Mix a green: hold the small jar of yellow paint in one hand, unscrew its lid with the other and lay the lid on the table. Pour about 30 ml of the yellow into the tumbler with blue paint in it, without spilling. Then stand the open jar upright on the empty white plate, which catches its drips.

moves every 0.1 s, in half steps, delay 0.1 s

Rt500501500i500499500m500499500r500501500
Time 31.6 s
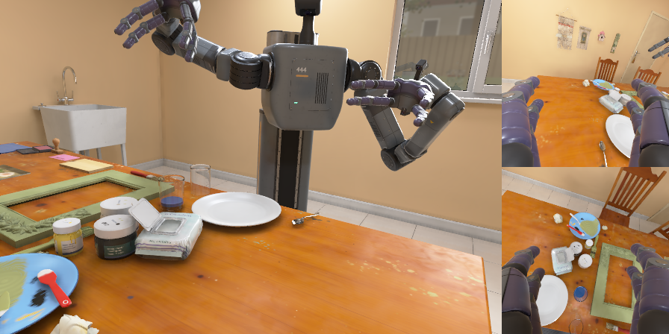C515 R440479463468576443406483530151t522413676i522587676m478587676r478413676e417460592 L581508455427511433432481571151t522588676i522412676m478412676r478588676e651567580

R494510494501504497500t500509500i500491500m500491500r500509500e493506485
R485524483505512492500t500512500i500488500m500488500r500512500e488500472
R478540471507520489500t500511500i500489500m500489500r500511500e489488462
R470554462510526485500t500507499i500490499m500490499r500510499e488484453
R464564456510530482500t500505500i500489500m500489500r500511500
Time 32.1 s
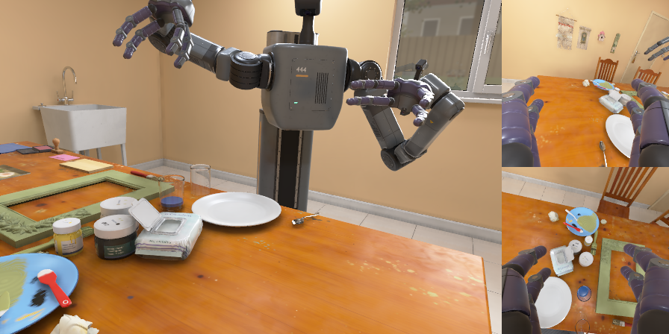C515 R435487458468582452410489542126t522427676i522572676m478572676r478428676e415459584 L581508455427511433432481571151t522588676i522412676m478412676r478588676e651567580

R458570450511534479500t500505500i500489500m500489500r500511500
R456576450511536479500t500507500i500488500m500488500r500512500
R455576448511538479500t500508500i500489500m500489500r500511500
R456576447510538478500t500508500i500489500m500489500r500511500
R457576449510536478500t500508500i500489500m500489500r500511500
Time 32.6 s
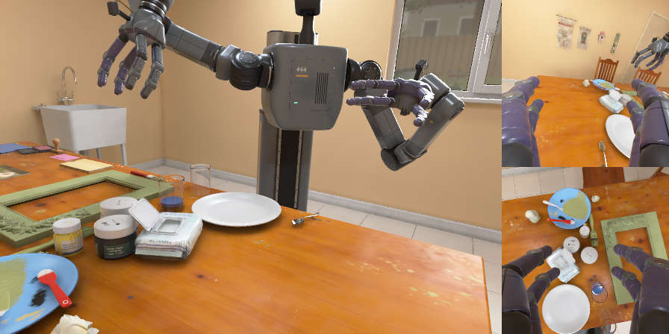C515 R423508445473592473429500570098t522438676i522555676m478555676r478445676e411459564 L581508455427511433432481571151t522588676i522412676m478412676r478588676e651567580

R456574450511536479500t500509500i500495500m500495500r500505500
R455574448511536479500t500509500i500496500m500496500r500504500
R455574448511536479500t500509500
R455576448511536479500t500501500i500492499m500492499r500508499
R456576450511534479500t500510499i500480497m500480497r500520497
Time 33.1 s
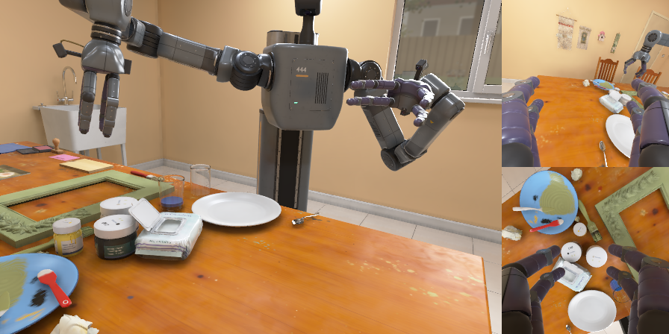C515 R411530431487599492458502591077t522450676i522546676m478546676r478454676e408473542 L581508455427511433432481571151t522588676i522412676m478412676r478588676e651567580

R458578453509532480500t500504500i500495500m500495500r500505500
R465578461506526487500t500502500i500507501m500507501r500493501
R476576468505516492500
R483568475502510496500
R489558481499506498500
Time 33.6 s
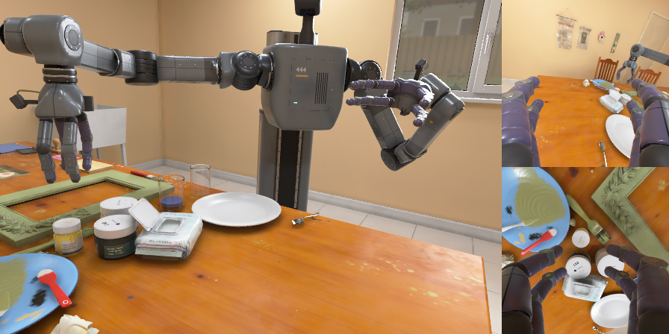C515 R403552422500600501479499598074t522453676i522546676m478546676r478454676e410495527 L580508455427511433432481571151t522588676i522412676m478412676r478588676e651567580

R492550486
R494542490
R496526493
R499510498
hold
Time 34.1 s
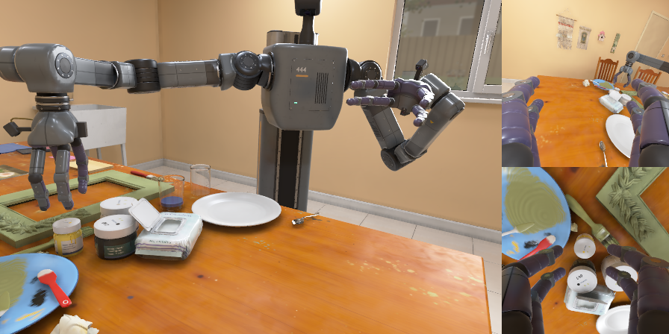C515 R401561419500600500480500598074t522453676i522547676m478547676r478453676e411499525 L580508455427511433432481571151t522588676i522412676m478412676r478588676e651567580

hold
hold
hold
R499514498t500505500i500495500m500495500r500505500
R499528498
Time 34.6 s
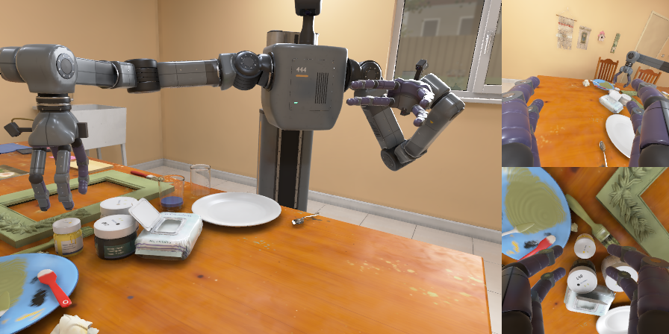C515 R401562419500600500480500598073t522454676i522546676m478546676r478454676e411499525 L581508455427511433432481571151t522588676i522412676m478412676r478588676e651567580

R500538500t500505500i500495500m500495500r500505500
R500542500t500505500i500495500m500495500r500505500
R500540500t500505500i500495500m500495500r500505500
R499534498t500505500i500495500m500495500r500505500
R497528499t500505500i500495500m500495500r500505500
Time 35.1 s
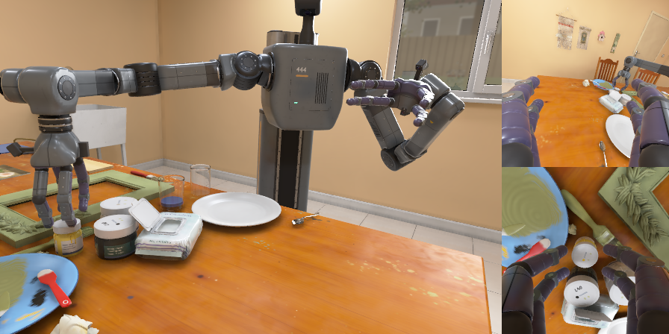C515 R401573419500600500480500598056t522463676i522538676m478538676r478462676e412502524 L580508455427511433432481571151t522588676i522412676m478412676r478588676e651567580

R498524501t500505500i500495500m500495500r500505500
Rt500505500i500495500m500495500r500505500
R500504500t500505500i500495500m500495500r500505500
Rt500505500i500495500m500495500r500505500
Rt500505500i500495500m500495500r500505500
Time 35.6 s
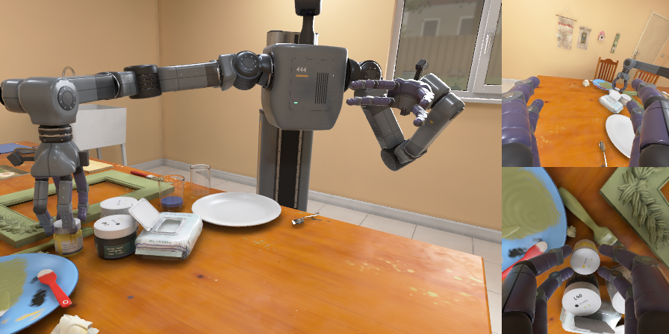C515 R400576419500600500480500598041t522471676i522531676m478531676r478469676e412503524 L581508455427511433432481571151t522588676i522412676m478412676r478588676e651567580

Rt500505500i500495500m500495500r500505500
Rt500505500i500495500m500495500r500505500
Rt500499500i500495500m500499500r500505500
Rt500504498i500494498m500493498r500506498
Rt500512496i500484495m500483495r500516495
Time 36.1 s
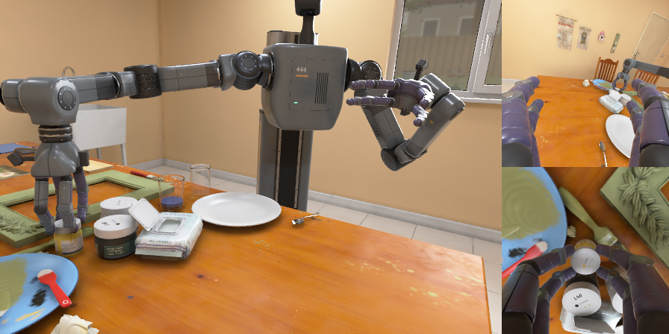C515 R401576419500600500480500598033t522474676i522526676m478527676r478473676e412503524 L581508455427511433432481571151t522588676i522412676m478412676r478588676e651567580

Rt500519493i500476490m500474490r500525490
Ri500475490m500474490r500526490
hold
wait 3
R501496502
hold
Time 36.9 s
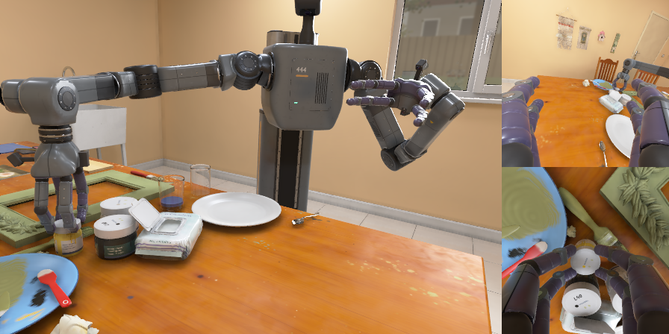C515 R401576419500600500480500598028t523477675i522524675m478525675r478475676e412502524 L580508455427511433432481571151t522588676i522412676m478412676r478588676e651567580

hold
hold
R502478499500506500500 L487508501499504498500t500492500i500509500m500509500r500491500
R504454500500514500500 L471520501500508496500t500488500i500512500m500512500r500488500
R507434503500522500500 L456528501499510494500t500489500i500511500m500511500r500489500
R510420505500528500500 L447534502499514494500t500492500i500511500m500511500r500489500
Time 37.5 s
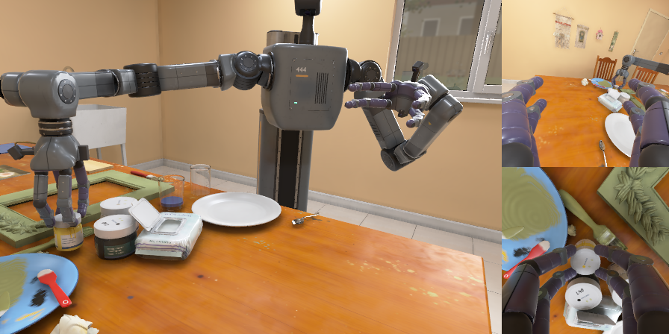C515 R401570419500600500487500599028t523477675i522524675m478525675r478475676e411500525 L576511455425512435434483573136t522578676i522423676m478423676r478577676e650567579

R522410510500536500500 L438538502499518491500t500495500i500511500m500511500r500489500
R537412515502542499500 L431544502498518489500t500495500i500511500m500511500r500489500e484506474
R560426522502542499500 L428548501498518489500t500494500i500511500m500511500r500489500e479508473
R578444528502544499500 L427546502498520489500t500493500i500511500m500511500r500489500e481506469
R589468535502544499500 L427546502498520489500t500492500i500511500m500511500r500489500
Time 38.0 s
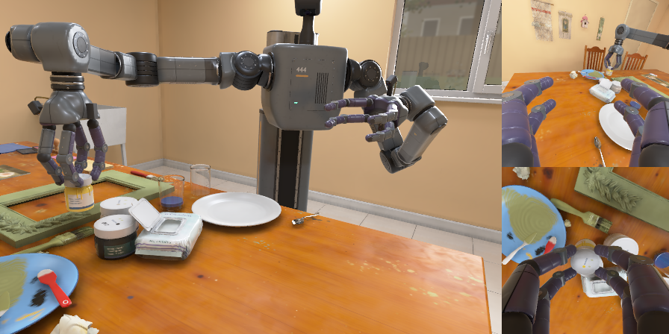C515 R412548423500600500524501597028t523477675i522524675m478525675r478475676e409490530 L557523456416518449446490584109t522567676i522439676m478439676r478561676e646568571

R594486536502544499500 L427548502498520489500t500491500i500505500m500505500r500495500
R595496538501544497500 L427548502498520489500t500491500i500505500m500505500r500495500
R597500537501544497500e496482516 L427546502498520489500t500491500
R597500537501544497500e498494508 L427546502498518489500t500501500i500505500m500505500r500495500e469504460
R597500537501544497500 L426548501498518489500t500492499i500519498m500519498r500481498e466504460
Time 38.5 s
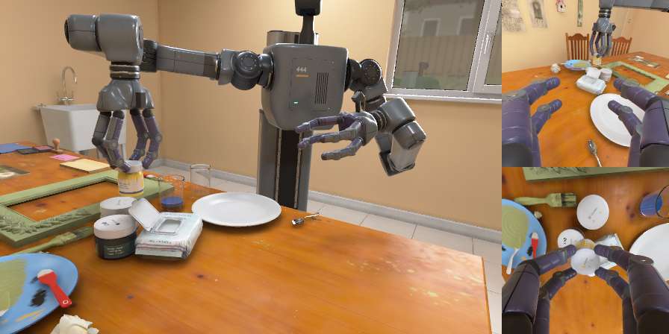C515 R438545433499600499563501578028t523477675i522524675m478525675r478475676e408482535 L536537457410526465463496593086t522554676i522449676m478449676r478551676e639569561

R597502537502544499500i501477491m501475490r501526489 L426546501499518491500t500500499i500501500m500501500r500499500e466500460
R598498534501544497500 L426542498499516491500t500487499i500511499m500511499r500489499e466498462
R593500535501544497500 L431540495500510493500t500500501i500491500m500491500r500509500e463500466
R588500533502544499500i501477491m501475490r501525490 L436534494500508496500t500501500i500492500m500492500r500508500
R580500531502544499500 L442528493498506497500
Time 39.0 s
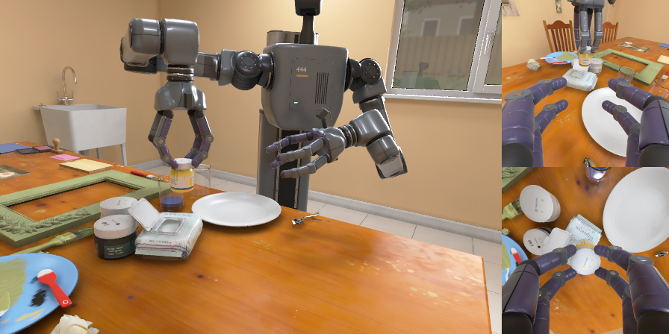C515 R464545443499600500589501545028t523477675i522524675m478525675r478475675e408486532 L515550456408533478476499597073t522548676i522456676m478456676r478544676e629569551

R572500527501544497500 L448526492
R560498522499544498500 L455520492i500499500m500499500
R552498520500542500500 L463516492500500500500
R540498516502534499500i501477491m501475490r501525490 L469514495
R531500512502524499500i501477491m501475490r501525490 L476510496e479502496
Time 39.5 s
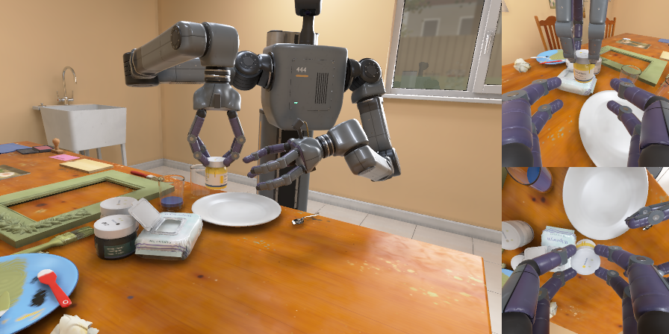C515 R482545449500600500600500505028t523477675i522524675m478525675r478475675e411496526 L502556454408534480479500598082t522551675i522450676m478450676r478551676e622569547

R518500506500512500500i501477491m501475490r501525490 L487506498
Ri501477491m501475490r501525490
Ri501477491m501475490r501525490
Ri501477491m501475490r501525490
Ri502477491m502475490r502525490
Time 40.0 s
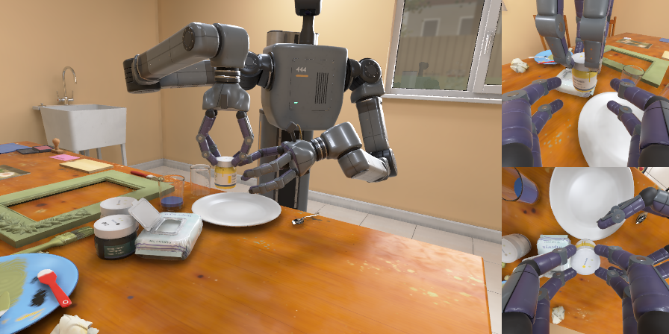C515 R485545450500600500600500497028t523477675i522524675m478525675r478475675e411498524 L500557454408534480478500598082t522551675i522450676m478450676r478551676e621570547

Rt498515494i502477491m502475490r502525490
Ri502477491m502475490r502525490 L493498497t500495500i500505500m500505500r500495500
Ri502477491m502475490r502525490 L480498494500504500500
Ri502477491m502475490r502525490 L467500492500506500500t500495500i500505500m500505500r500495500
Ri502477491m502475490r502525490 L463500489500506500500t500495500i500505500m500505500r500495500
Ri502477491m502475490r502525490 L466498490500504500500t500495500i500505500m500505500r500495500
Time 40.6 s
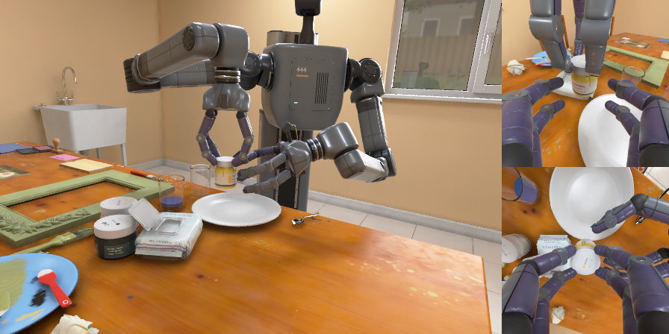C515 R485545450500600500600500497028t522477675i522524675m478525675r478475675e411498524 L494557453408534483481500598071t522545676i522454676m478454676r478546676e616568543

Ri502477491m502475490r502525490 L470498493500504500500t500495500i500505500m500505500r500495500
Ri502477491m502475490r502525490 L474498495500504500500t500496500i500505500m500505500r500495500
Ri502477491m502475490r502525490 L478500495t500496500i500505500m500505500r500495500e479496489
Ri502477491m502475490r502525490 L486500497500502500500t500496500i500505500m500505500r500495500e484498493
Ri502477491m502475490r502525490 L495498499t500496500i500505500m500505500r500495500e493498497
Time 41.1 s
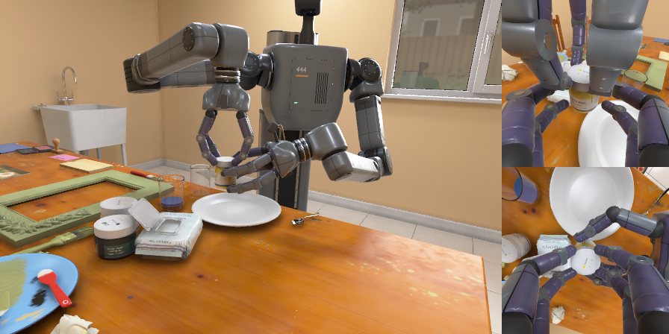C515 R485545450500600500600500497028t522477675i522524675m478526675r478475675e411498524 L487557451407534486485500599057t522538676i522462676m478462676r478538676e611566539

Ri502477491m502475490r502525490 Lt500496500i500505500m500505500r500495500e499500498
Ri502477491m502475490r502525490 Lt500496500i500505500m500505500r500495500
Ri502477491m502475490r502525490 Lt500496500i500501500m500501500r500495500
Ri502477491m502475490r502525490 Lt500496499i500507498m500507498r500493498
Ri502477491m502475490r502525490 Lt500486496i500522493m500523493r500479493
Ri502477491m502475490r502525490 Lt500477492i500536487m500537487r500465487
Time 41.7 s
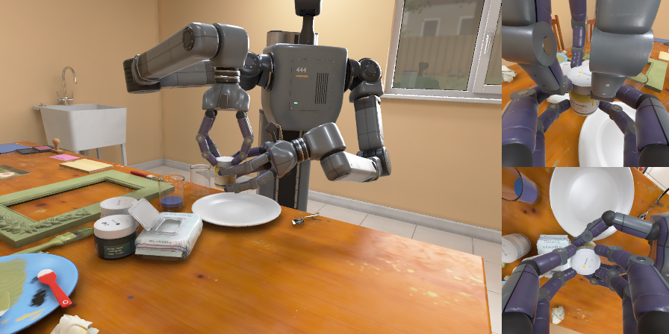C515 R485545450500600500600500497028t522477675i522524675m478526675r478475675e411498524 L486557450407534486486500599047t522533676i522466676m478466676r478533676e611566539

Ri502477491m502475490r502525490 Lt500474490i500540484m500540484r500462484
Ri502477491m502475490r502525490 Li500538485
R500498500i502477491m502475490r502525490 Lt500475491m500538485r500462485
R500498500500494500500t499519493i502472488m502469487r502531487
R500498500500482500500t499520492i502470487m502468486r502532486
R500498500500464500500i502470487m502467486r502532486
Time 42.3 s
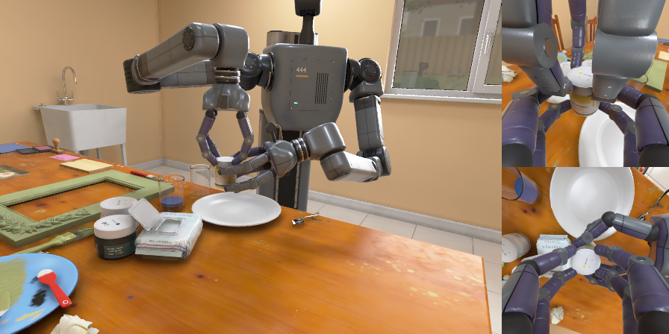C515 R485545450500600500600500501028t522477675i522524675m478525675r478475675e411499524 L486557450407534487486500599043t523531675i522469675m478468675r478532675e611566538

R500498500500444500500i502470487m502468486r502532486
R500498500500428500500i502469487m502469487r502532486 Li500536486m500536486r500460484
R499498498499412498500t498520492i502469487m502469487r502532486
R499498498500402500500i502469487m502469487r502532486
R498498501500400500500i502469487m502469486r502531486
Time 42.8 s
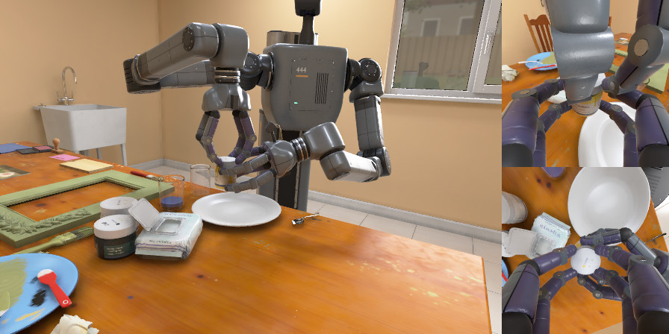C515 R485545450500600500580500560028t523477675i522524675m478525675r478476675e412499524 L486557450407534485484500599043t523532675i522469675m478469675r478533676e611567539

R499498498500400500500i502470487m502468486r502531486
R499498498498402501500i502470487m502468486r502531486
R501498497497402499500i502470487m502468486r502531486 L503500501500502500500
R500498500498404501500i502470487m502468486r502531486
R500496500498404501500i502470487m502468486r502531486
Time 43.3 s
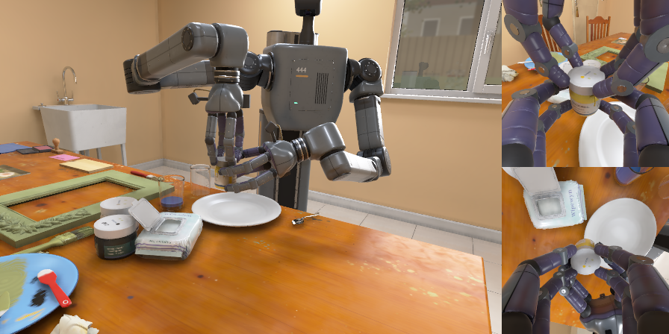C515 R485545450500600500499500600027t523478675i522524675m478525675r478476675e412499524 L486557450407534486485500599043t523531675i522469675m478469675r478533676e611566538

R499498498500404500500i502470487m502468486r502531486
R499498498500404500500i502470487m502468486r502531486
R499498498498404501500i502470487m502469487r502531486
R502498499498404501500i502470487m502469487r502531486
R500498500498404501500i502470487m502469487r502531486
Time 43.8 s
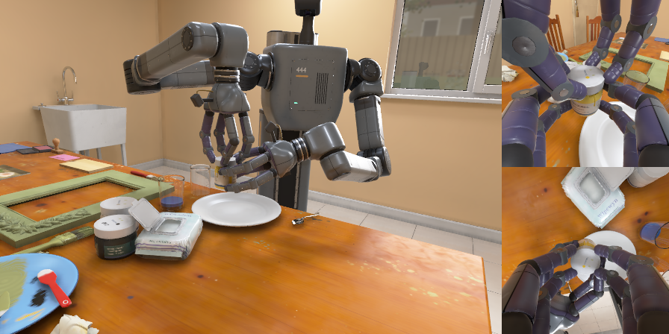C515 R485545450500600500420500560028t523477675i522524675m478524675r478476675e412499523 L486557450407534486485500599043t523531675i522469675m478469675r478533676e611566538

R500498500500404500500i503470487m503469487r503531486
R500498500500404500500i503470487m503469487r503531486
R501498497497404499500i503470487m503469487r503531486
R500498500497404499500i503470487m503469487r503531486
R500496500500404500500i503470487m503469487r503531486
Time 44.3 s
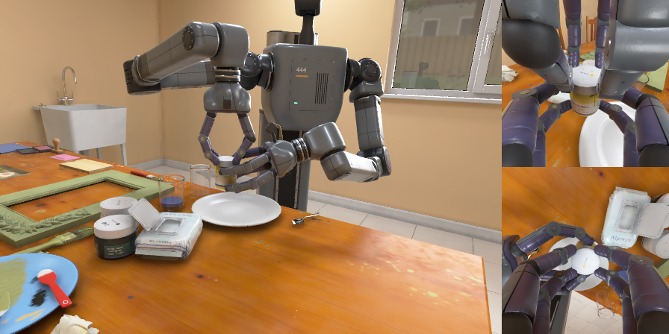C515 R485545450500600500404500472028t523477675i522524675m478524675r478476675e412499524 L486557450407534486485500599043t523531675i522469675m478469675r478532676e611566538

R500496500500404500500i503470487m503469487r503531486
R500498500498404501500i503470487m503469487r503531486
R500498500497404499500i503470487m503469487r503531486 Lt499474490i501535486m501536486r501460483
R500496500499404498500i503470487m503469487r503531486
R500496500500404500500i503470487m503469487r503531486
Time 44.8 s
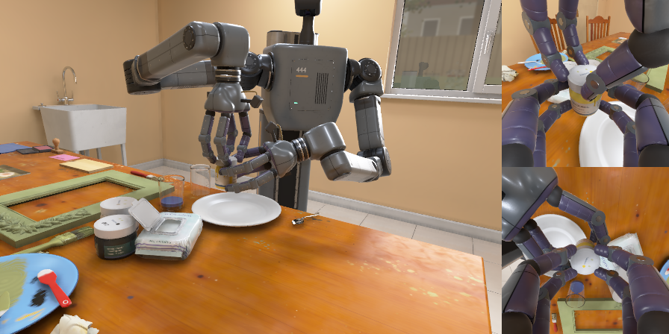C515 R485545450500600500465500406028t523477675i522524675m478524675r478476675e412499524 L486557450407534486485500599043t523531675i522469675m478469675r478532676e611566538

R500496500498404501500i503470487m503469487r503531486
R500496500499414498500i503470487m503469487r503531486
R501492502500438500500i503470487m503469487r503531486 Li501535486m501536486r501461483
R501492502500460500500i503470487m503469487r503531486 Li501535487m501536486r501461483
R500494500500476500500i503470487m503469487r503531486 L500498500
